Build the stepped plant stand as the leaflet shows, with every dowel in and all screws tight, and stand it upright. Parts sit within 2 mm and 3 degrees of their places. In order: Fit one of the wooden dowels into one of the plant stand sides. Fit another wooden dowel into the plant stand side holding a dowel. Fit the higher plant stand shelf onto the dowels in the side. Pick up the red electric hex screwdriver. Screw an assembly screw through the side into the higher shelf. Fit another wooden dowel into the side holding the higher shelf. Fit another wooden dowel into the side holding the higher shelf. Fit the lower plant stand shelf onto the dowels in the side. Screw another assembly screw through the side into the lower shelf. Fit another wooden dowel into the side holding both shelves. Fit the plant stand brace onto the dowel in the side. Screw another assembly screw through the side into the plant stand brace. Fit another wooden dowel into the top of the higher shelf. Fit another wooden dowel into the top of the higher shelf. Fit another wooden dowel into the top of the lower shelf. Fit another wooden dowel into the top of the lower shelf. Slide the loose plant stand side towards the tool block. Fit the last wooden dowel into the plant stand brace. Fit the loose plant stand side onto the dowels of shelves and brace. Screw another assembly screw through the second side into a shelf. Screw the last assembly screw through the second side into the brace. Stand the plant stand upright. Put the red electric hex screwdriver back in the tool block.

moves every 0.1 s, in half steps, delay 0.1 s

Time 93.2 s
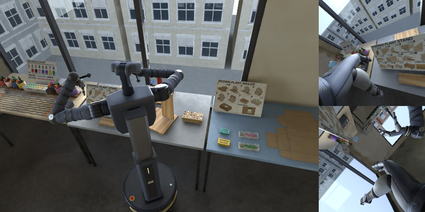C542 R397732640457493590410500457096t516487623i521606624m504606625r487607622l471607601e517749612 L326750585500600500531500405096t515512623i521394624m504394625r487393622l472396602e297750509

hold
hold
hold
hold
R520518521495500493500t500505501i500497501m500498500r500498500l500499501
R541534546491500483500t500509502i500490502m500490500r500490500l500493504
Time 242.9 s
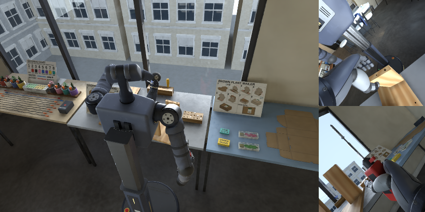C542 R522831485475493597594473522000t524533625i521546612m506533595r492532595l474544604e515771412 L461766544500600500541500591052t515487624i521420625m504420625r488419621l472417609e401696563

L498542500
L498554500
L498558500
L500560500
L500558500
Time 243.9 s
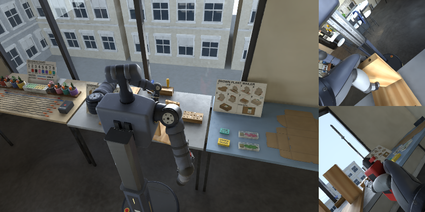C542 R522831485475493597594473522000t524533625i521546612m506533595r492532595l474544604e515771412 L461790544500600500541500591052t515487624i521420625m504420625r488419621l472417609e404709562

hold
hold
Lt500496500i500504500m500504500r500504500l500504500
Lt500495500i500505500m500505500r500505500
Ll500504500
Lt500496500i500505500m500505500r500505500l500504500
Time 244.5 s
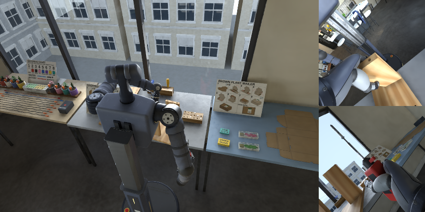C542 R522831485475493597594473522000t524533625i521546612m506533595r492532595l474544604e515771412 L461790544500600500541500591043t515483624i521424625m504424625r488423621l472421609e404709562

Lt500496500i500504500m500505500r500505500l500505500
Li500504500m500505500
Lt500497500i500504500m500505500r500504500l500505500
Lt500496500i500504500m500505500r500504500l500505500
Li500504500m500505500r500504500l500505500
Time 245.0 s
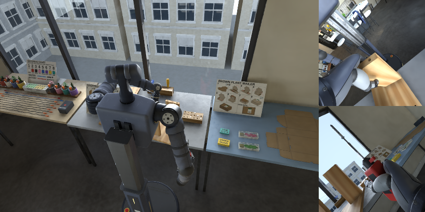C542 R522831485475493597594473522000t524533625i521546612m506533595r492532595l474544604e515771412 L461790544500600500541500591032t515478624i521430625m504432625r488430621l472428609e404709562

Lt500496500i500504500m500505500r500504500l500505500
Lt500496500i500504500m500505500r499504500l500505500
Lt500496500i500504500m500505500r499504500l500506500
Lt500496500i500505500m500505500r500504500l501506500
Lt500496500i500505500m500505500r500504500l501506500
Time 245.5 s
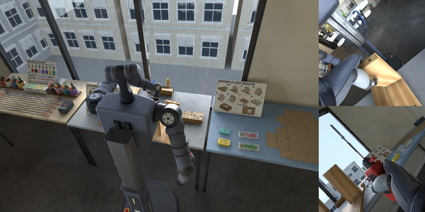C542 R522831485475493597594473522000t524533625i521546612m506533595r492532595l474544604e515771412 L461790544500600500541500591020t515473624i521437625m504439625r487436621l472436609e404709562

Lt500496500i500505500m500505500r500504500l500506500
Lt500498500i500505500m500500499r500504500l500505500
Lt500501500i500505500m500499499r500505500l500506500
Lt500498500i500501500m500502500r500506500l500504500
Lt501484496i500506498m500506499r500506500l500502499
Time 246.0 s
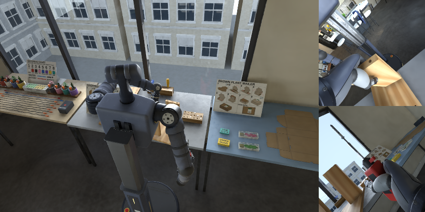C542 R522831485475493597594473522000t524533625i521546612m506533595r492532595l474544604e515771412 L461790544500600500541500591017t515473625i521442626m504440625r487442622l472444610e404709562

Lt503470489i500511495m500509497r501505499l501502499
Lt504463484i499517492m501510495r501506498l501503499
Lr501507497l501503499
Li499517492m501511495
Li500517493l501503499
hold
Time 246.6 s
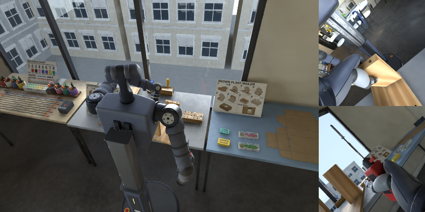C542 R522831485475493597594473522000t524533625i521546612m506533595r492532595l474544604e515771412 L461790544500600500541500591012t516470624i521444625m505443625r487443622l472444609e404709562

hold
L498506502
L498512502
L498516500
L498520500
L500524502
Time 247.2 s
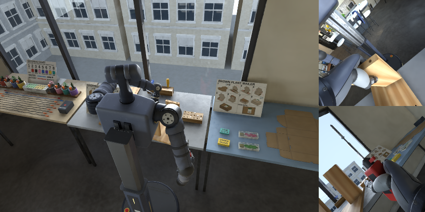C542 R522831485475493597594473522000t524533625i521546612m506533595r492532595l474544604e515771412 L461790544500600500541500591012t516470624i522444625m505443625r487444622l472444609e405710561

L500528504
L498530504
L500530504
L514526498
L524526493
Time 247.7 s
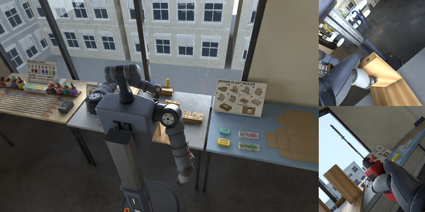C542 R522831485475493597594473522000t524533625i521546612m506533595r492532595l474544604e515771412 L461793543500600500541500591012t515470624i522444625m505443625r487444622l472444609e406712561

L522526493
L512528498
L488530510
L467532519
L469532519t502464484m500510496r501505498
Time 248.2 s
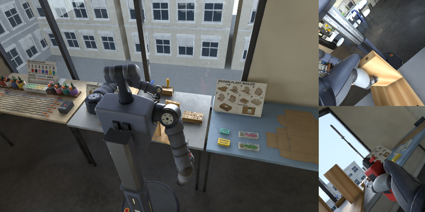C542 R522831485475492597594473522000t524533625i521546612m506533595r492532595l474544604e515771412 L461794543502600500542499591012t516470624i522444625m505443625r487444622l472444609e404712561

L482534514
L506536504
R496498508 L526538495
L524538495
L514536498
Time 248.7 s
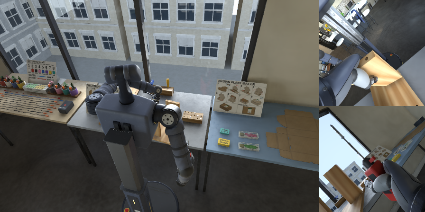C542 R521831485475493597594472522000t524533625i521546612m506533595r492532595l474544604e515771412 L463795542501600501542499591012t517470624i523444625m504443625r488443622l472444609e407713560

L490536510
L469536521
L469536519
L480538515
L504538504
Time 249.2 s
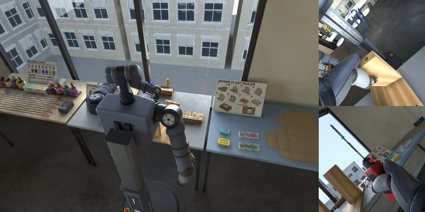C542 R522832484476492597594473522000t524533625i521546612m506533595r492532595l474544604e515771412 L461795543503600500542498591012t515470624i522444625m504443625r488443622l471444609e403713561

L524540495
L524540497
L514538500
L492538510
L469538521
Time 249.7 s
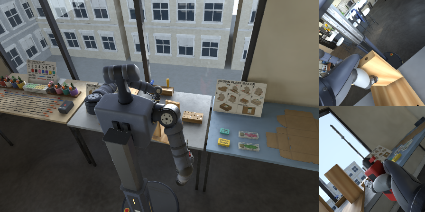C542 R521831485475493597594472522000t524533625i521546612m506533595r492532595l474544604e515771412 L462796543502600501541498591012t517470624i523444625m504443625r488443622l472444609e406714561

L469536521
L480538515
L504538506
L524540497
L524540495
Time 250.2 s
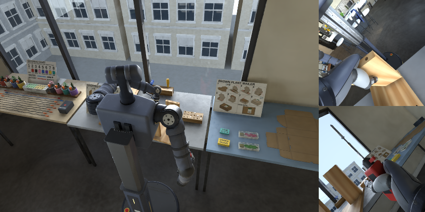C542 R522831484475492597594473522000t524533625i521546612m506533595r492532595l474544604e515771412 L461796543503600501542498591012t516470624i522444625m504443625r488443622l472444609e405714561

L514538500
L492538510
L469538519
L469538521
L480538517
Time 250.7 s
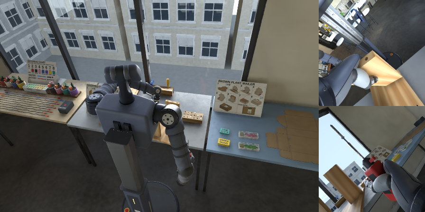C542 R522831484475492597594473522000t524533625i521546612m506533595r492532595l474544604e515771412 L461796543503600501542498591012t516470624i522444625m504443626r488443622l471444609e403714561

L504540506
L524542497
L524540495
L514540500
L492538510
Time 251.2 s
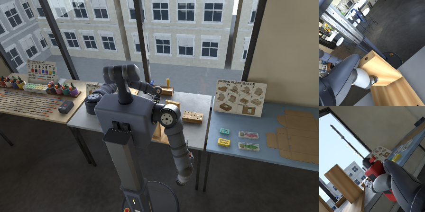C542 R520831485475493597594472522000t524533625i521546612m506533595r492532595l474544604e515771412 L462796543502600501541498591012t517470624i523444625m504443626r488443622l472444609e407715560

L469538519
L469538521
L480538517
L502540506
L524540497
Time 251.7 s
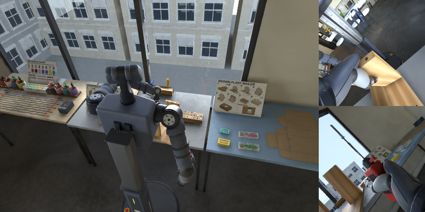C542 R522831484476492597594473522000t524533625i521546612m506533595r492532595l474544604e515771412 L461796543503600501542498591012t516470624i522444625m504443626r488443622l471444609e405714561

L524542495
L516540498
L492540510
L469540519
R506502504 L469538521
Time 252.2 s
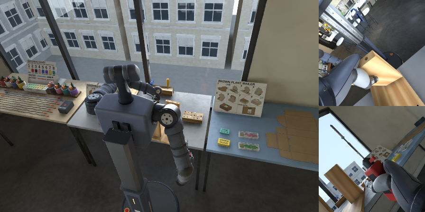C542 R522831485475492597594473522000t524533625i521546612m506533595r492532595l474544604e515771412 L462797543503600501541498591012t516470624i522444625m504443626r488443622l472444609e404715561

L478540517
R494498508 L502540506
R494498510 L522542497
L524542495
L518540498
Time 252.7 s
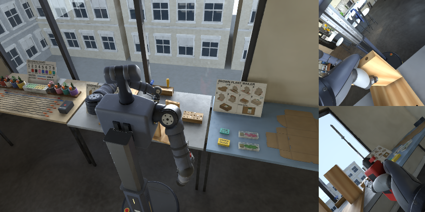C542 R521831485475493597594472522000t524533625i521546612m506533595r492532595l474544604e515771412 L462797543503600501541498591012t517470624i523444625m504443626r488443622l472444609e406715560

L496540510
L473538519
R506502502 L471538519
R498500506
L486540512
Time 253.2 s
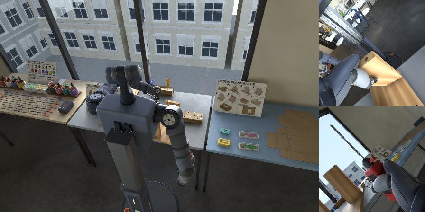C542 R523831484476492597594473522000t524533625i521546612m506533595r492532595l474544604e515771412 L461797543503600501542498591012t516470624i522444625m504443626r488443622l471444609e403715561

L496542508
R498500510 L498542508
hold
L496542508
R502502504 L498542508
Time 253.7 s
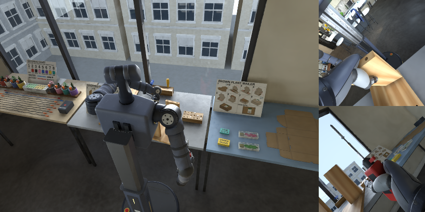C542 R521831485475492597594473522000t524533625i521546612m506533595r492532595l474544604e515771412 L461797543503600501541498591012t516470624i522444625m504443626r488443622l472444609e404715561

hold
L496542508
L496540508t504458479i497520490m501512494r501506498
L496526508t507448467i497526485m501516491r501508497l501503499
L496508508t507447465i496527485
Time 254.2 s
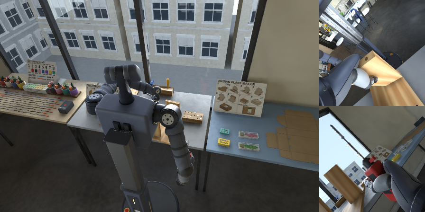C542 R521831485475492597594473522000t524533625i521546612m506533595r492532595l474544604e515771412 L461797543503600501541498591012t516470624i524444625m505443626r488443622l472444609e404715561

R502500506 L498498504498492508500t507446465
L502490496498486506500i497528485
L508490484498480504500
L513492474498472504500
L515494470498470504500
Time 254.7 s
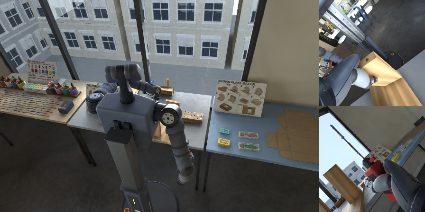C542 R522831486475493597594473522000t524533625i521546612m506533595r492532595l474544604e515771412 L462796542502600500535499594011t515470624i522444625m508444625r488443622l471444609e404714561

L515496472498470504500
L515498474500468502500
L515498474500468502500
L517496474498468502500
L519496472498468502500t509446464i498526485r501509496l502504499
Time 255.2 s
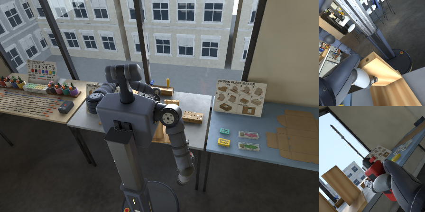C542 R522831485475493597594473522000t524533625i521546612m506533595r492532595l474544604e515771412 L467796534501600501508499600011t515471624i521445625m508444625r488443622l471444609e401716561

L521496473498470502500
L521496473498470502500
L521496475498468502500
L523496477498468502500
L525494477498468502500
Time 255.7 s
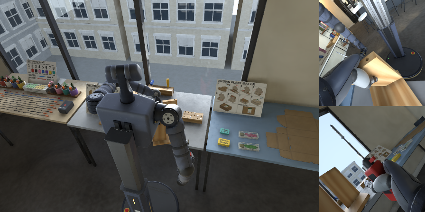C542 R522831485475493597594473522000t524533625i521546612m506533595r492532595l474544604e515771412 L473796528501600501483499598011t515471624i521445625m508444625r487443622l471444609e401716561

L525494477498468502500
L527496479498470502500
L528496481498470502500
L528494483498468502500
L528494483496468500500
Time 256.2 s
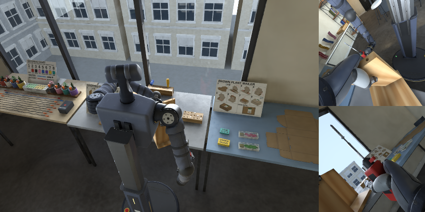C542 R522831485475493597594473522000t524533625i521546612m506533595r492532595l474544604e515771412 L481796523500600501458499591011t515470624i521444625m508444625r487444622l472444609e404715561

L528494483496470500500
L528494483498470502500
L530496485498470502500
L530494487496470500500
L530494487496468500500
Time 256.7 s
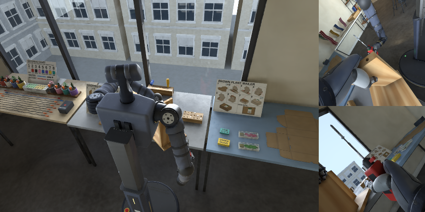C542 R522831485475493597594473522000t524533625i521546612m506533595r492532595l474544604e515771412 L489796520500600501437499578011t515471624i521445625m508444625r487444622l471444609e409712560

L530494489498468500500t510446464m497516491
L530494489498470500500
L530494487496470500500
L532494483496468500500m496517490
L530494485498470500500e581412468
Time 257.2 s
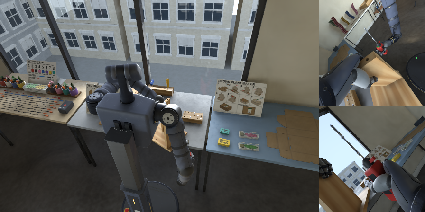C542 R522831486475493597594473522000t524533625i521546612m506533595r492532595l474544604e515771412 L498796517500600501419499559011t516471624i521445625m509444625r487444622l472444609e420703558

L518498494498480500500e567420470
L506502506496488498500m501513494l502504499e534460481
Le512484492
Le502494498
L496500504498496500500e500500500
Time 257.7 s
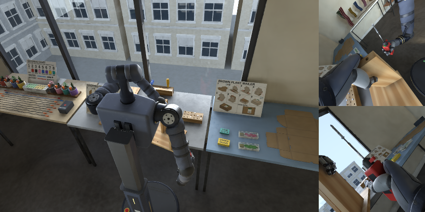C542 R522831485475493597594473522000t524533625i521546612m506533595r492532595l474544604e515771412 L501796517500600501413499550011t515471624i520444625m502444625r487444622l471445609e430693553

Le496498502
hold
Ll501504499
hold
L500494500498500498500
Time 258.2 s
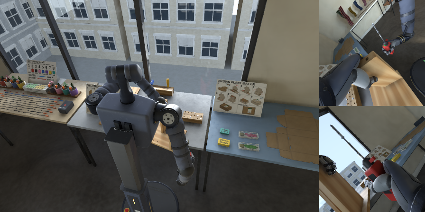C542 R522831485475493597594473522000t524533625i521546612m506533595r492532595l474544604e515771412 L501796517500600501413499549011t515470624i521444625m502444625r487444622l471445610e430693553

L504490502498502500500e474528515
L508490502496502500500r501507497l501502499e472544517
L508494502498504498500e478538511
L500498498i498528484l500501500e482524508
L492502494
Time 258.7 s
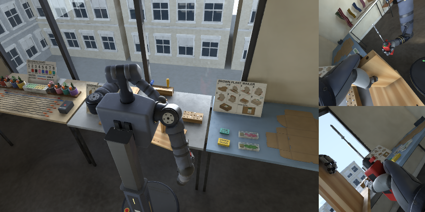C542 R522831486475493597594473522000t524533625i521546612m506533595r492532595l474544604e515771412 L503796518500600501415499553011t517470624i520443625m502444625r488445622l471446609e424701556

L490502496
hold
Lt507447465m503514493
hold
hold
hold
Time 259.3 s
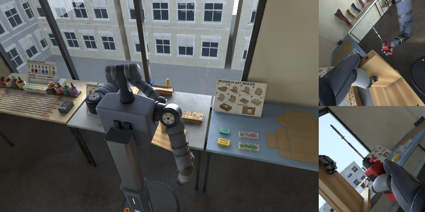C542 R522831485475493597594473522000t524533625i521546612m506533595r492532595l474544604e515771412 L502796517500600501415499553011t517470624i522444625m502444625r488445622l471446610e424701556

L500494500496502500500
L502490502496504500500e480526507
L504490504498506498500e478530507
L504494502498508498500e484534504
L498498498t505447465i497528484r500505498l502500500
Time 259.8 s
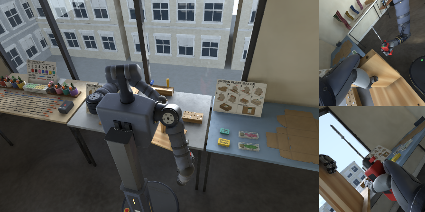C542 R522831485475493597594473522000t524533625i521546612m506533595r492532595l474544604e515771412 L503796518500600500418500557011t518470624i522443625m502445625r488446621l471447609e421707557

L492502494
L492502494
hold
Ll500501499
hold
hold
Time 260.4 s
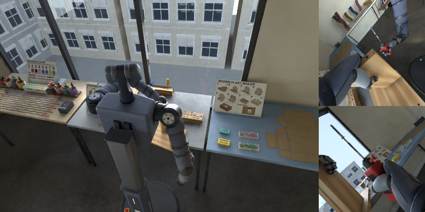C542 R522831485475493597594473522000t524533625i521546612m506533595r492532595l474544604e515771412 L502796517499600500418499558011t517470624i521443625m502445625r487446621l473447609e421707557

L500494500498504498500t504447465m503514492r501504499l500502500
L502490502498506498500
L506490504498506498500
L504494502498508498500i498529483l500499500
L500498498
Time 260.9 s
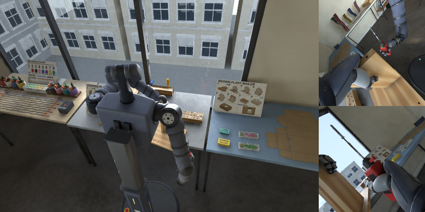C542 R522831486475493597594473522000t524533625i521546612m506533595r492532595l474544604e515771412 L503796518499600500421499561011t518470624i521443625m502445625r487447621l473449609e420710557

L492502496
L492502496
L494500498500502498500t502447466i498530483
hold
hold
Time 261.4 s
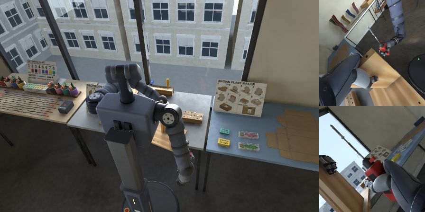C542 R522831485475493597594473522000t524533625i521546612m506533595r492532595l474544604e515771412 L502796517499600501422499562011t518470624i521443625m502445625r487447621l473448609e420709557

hold
hold
hold
R498502500e506506500 Lt501447466l500501500
R498506500e506510500
R500510500e504510498 Le490512504
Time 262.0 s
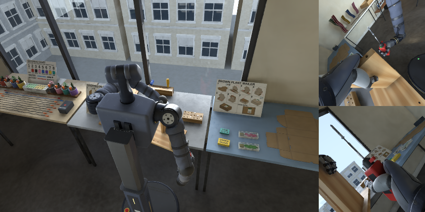C542 R522832485475493597594473522000t524533625i521546612m506533595r492532595l474544604e516772412 L502796517499600501422499562011t518470624i521443625m502445625r487447621l473448609e420710557

R500510500e502512498 Le490512504
R498514500e502516498 Lt500447465m503515492l500499500e492512504
R498516500e502518498 Le492510504
R498520500e502522496 L498498502e492512504
R500522502e500524496 Le492512504
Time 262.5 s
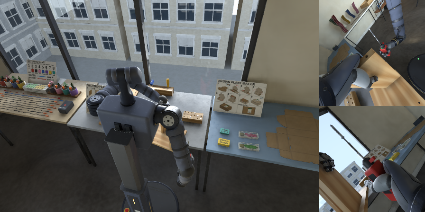C542 R522836485475493597594473522000t524533625i521546612m506533595r492532595l474544604e516775413 L502796517499600501422499562010t517470624i521443625m501446624r487447621l473448609e419711558

R498524502e500526496 Le490512504
R498526500e502528498 Lt500447465m504516491l500501500e490514504
R500530500e502532498 Le490516504
R500532500e502534496 Le490516504
R498534500e502536496 Lt499447466m501513494r500502499l500499500e490516504
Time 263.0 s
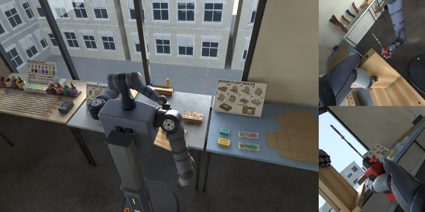C542 R522845485475493597594473522000t524533625i521546612m506533595r492532595l474544604e516784413 L502796517499600501422499562011t517470624i521443625m505445625r487447621l473448609e418714559

R498536500e502538498 Lm500511495e490518504
R500538502e500538500 Le488520504
R500540502e498540502 Le488520504
R498540500e498540502 Ll500501500e488522504
R498542500e498542504 Le488522502
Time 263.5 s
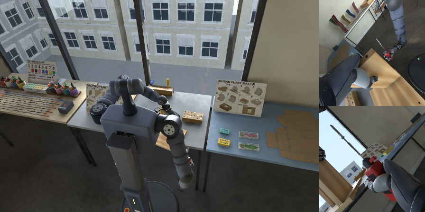C542 R522856485475493597594473522000t524533625i521546612m506533595r492532595l474544604e515795413 L502796517499600501421499562011t517470624i521443625m505445625r487447621l472447609e416718559

R500544500e498542506 Le488522502
R500540502e500540502 Le490522502
R500536502e502538498 Le490522502
R498536500e502536496 Le490524502
R498536500e500538496 Le488524502
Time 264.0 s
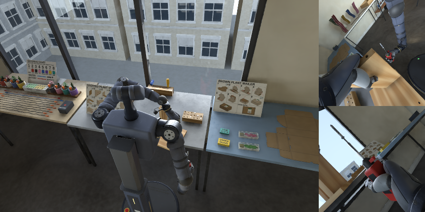C542 R522867485475492597594473522000t524533625i521546612m506533595r492532595l474544604e515806414 L502796517499600501422499562011t517470624i521443625m505445625r487447621l473448609e414722559

R500536500e500538496 Le490524502
R500536500e502538498 Le490524500
R500536500e502536496 Le490524500
R500536502e502538496 Le490526500
R498538502e502538498 Le490526500
